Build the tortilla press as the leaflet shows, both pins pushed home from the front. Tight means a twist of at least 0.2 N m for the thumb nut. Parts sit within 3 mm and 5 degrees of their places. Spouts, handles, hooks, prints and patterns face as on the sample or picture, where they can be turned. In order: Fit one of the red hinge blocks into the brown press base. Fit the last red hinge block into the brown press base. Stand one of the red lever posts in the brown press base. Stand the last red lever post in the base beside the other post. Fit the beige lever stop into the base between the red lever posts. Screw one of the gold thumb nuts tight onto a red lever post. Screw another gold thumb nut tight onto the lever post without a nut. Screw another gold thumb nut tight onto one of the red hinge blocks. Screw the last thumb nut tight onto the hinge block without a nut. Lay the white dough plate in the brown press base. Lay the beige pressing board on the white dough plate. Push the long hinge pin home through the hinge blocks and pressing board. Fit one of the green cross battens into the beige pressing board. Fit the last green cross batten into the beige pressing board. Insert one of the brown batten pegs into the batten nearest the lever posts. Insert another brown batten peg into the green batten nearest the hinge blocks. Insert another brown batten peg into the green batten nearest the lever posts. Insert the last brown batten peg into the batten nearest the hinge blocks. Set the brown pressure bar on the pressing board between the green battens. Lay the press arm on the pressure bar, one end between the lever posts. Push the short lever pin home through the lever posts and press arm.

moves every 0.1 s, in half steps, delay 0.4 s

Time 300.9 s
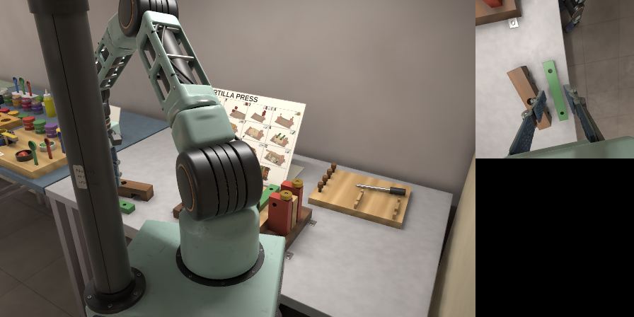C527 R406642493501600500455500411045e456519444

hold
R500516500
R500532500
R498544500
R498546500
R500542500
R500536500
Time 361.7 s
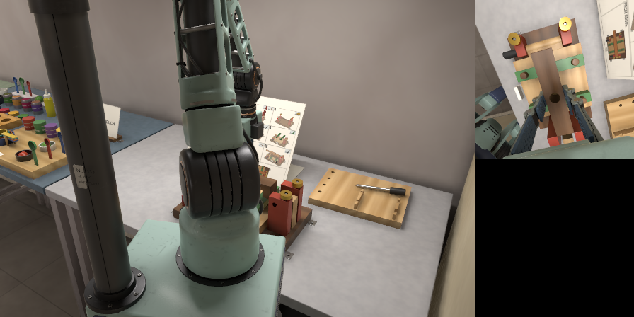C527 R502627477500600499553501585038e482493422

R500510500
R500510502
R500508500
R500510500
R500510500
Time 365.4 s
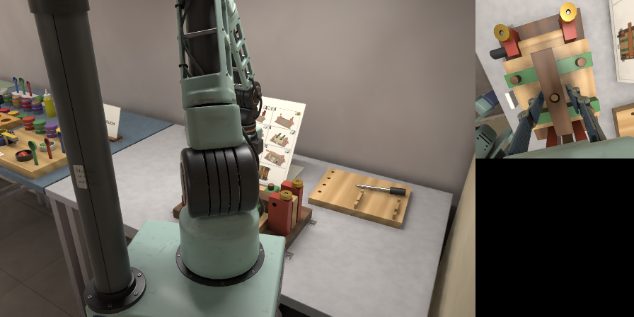C527 R502639477499600499553502585056e482498431

R500450508
R502438518
R504442538
R507456554
R507472552
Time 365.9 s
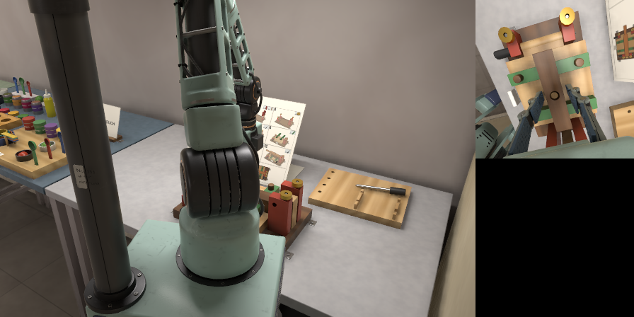C527 R502631478499600499553501585056e482495427

R505482534
R501492514
R501498504
hold
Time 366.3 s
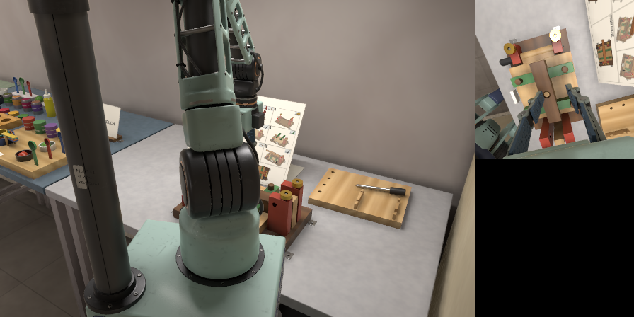C527 R503623488499600498553502585056e481495426

hold
hold
B500501499
B501504499
B502507498
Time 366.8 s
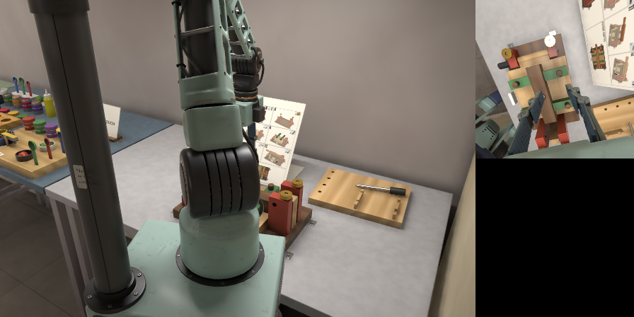C527 R504621489499600498553502585056e481496427

B503509496
B504512495
B505515495
B505517494
B506519492
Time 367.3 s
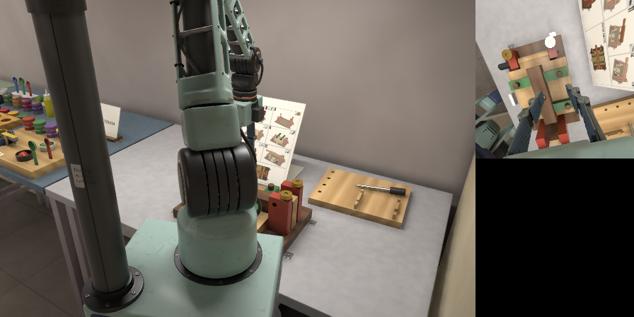C527 R502622490499600499553502585056e479496428

B507521491
B508524491
B508526490
B508527489
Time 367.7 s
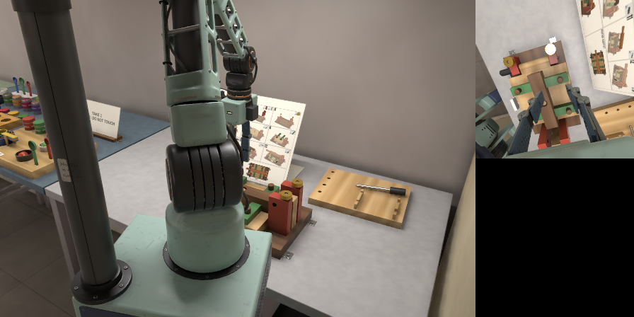C527 R498621494499600499555502584056e474496432

B509529489
B510532488
B511533487
B511534486
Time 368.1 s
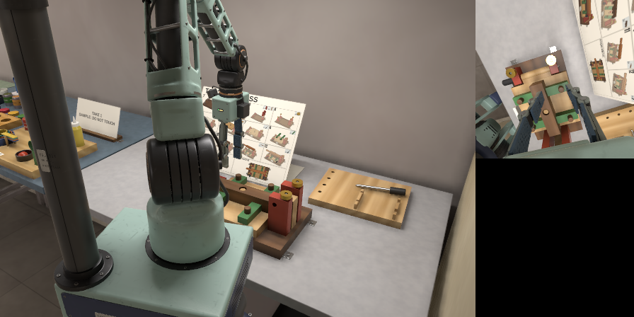C527 R492622499499600499557502582056e465496438

B512536486
B512536486
B512538486
B512538485
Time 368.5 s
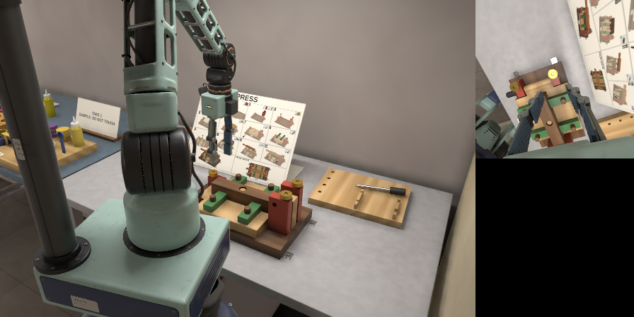C527 R484621506499600499560502580056e455496447

B512538485
B513539485
B513540485
B513540485
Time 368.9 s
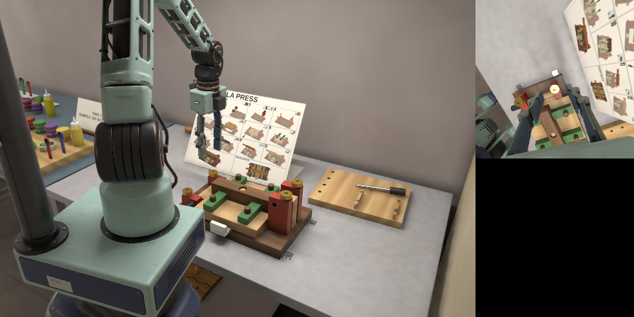C527 R474622516499600499564502577056e443496457

B512539485
B512538485
B512538485
B512537485
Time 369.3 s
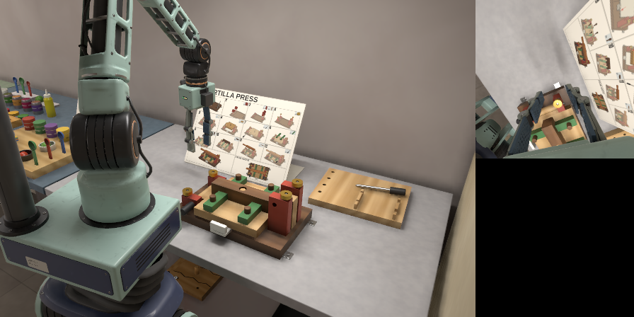C527 R465622526499600499568502574056e432496468

B512537485
B512535486
B511534487
B510532488
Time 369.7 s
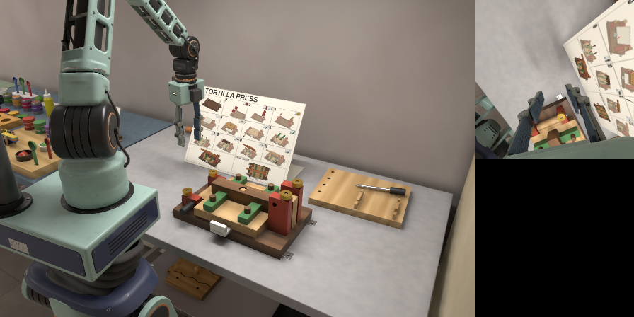C527 R457622536499600499571502570056e421496480

B510531488
R500500500 B510530488
B509528489
B508526490
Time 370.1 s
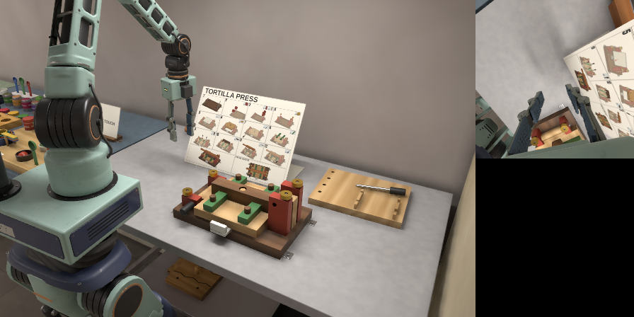C527 R451622544499600499574502568056e412496491

B507523491
B507521492
B506519493
B505517494
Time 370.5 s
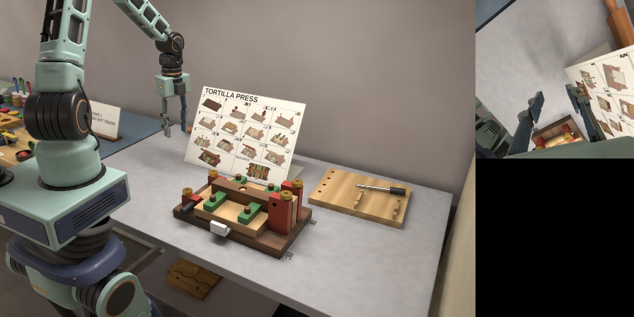C527 R446622552499600499576502565056e405496500

B504514494
B504512495
B503509497
B502506498
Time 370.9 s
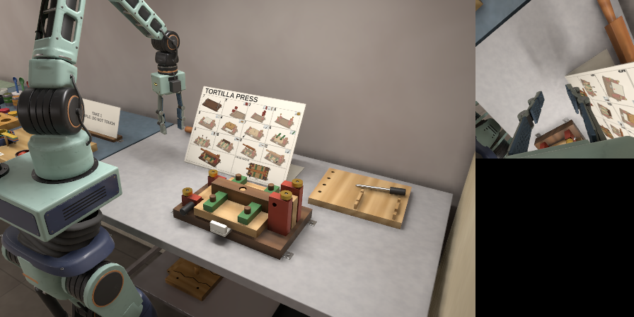C527 R441622558499600499578502563056e400496506

B501504498
hold
hold
hold
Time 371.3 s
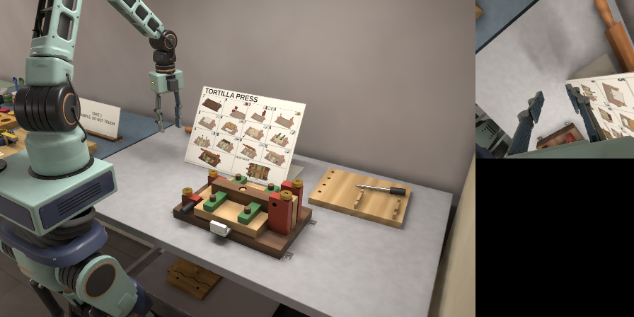C527 R440622561499600499578502562056e398496509

R505500516498498497494
R511502536495494492500
R519506561489492486500
R527506582487488480500
